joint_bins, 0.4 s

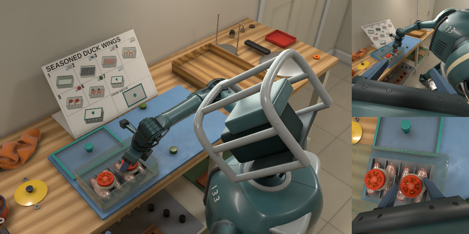R joints 71 45 -79 115 -127 84 71, 493 -165 933, 44 -1 -90, -4 -100 0, 67. L joints -13 59 59 137 -38 85 -43, 236 238 1191, 19 -90 -39, -97 -10 -24, 110. Torso joints 405. Base. Camera -9 576 1921, 30 -68 -66, -91 -41 0

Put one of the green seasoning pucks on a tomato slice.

134 128 132 130 135 134 127 156 128 128 128 128 128 128 128 255 128 128 128 128
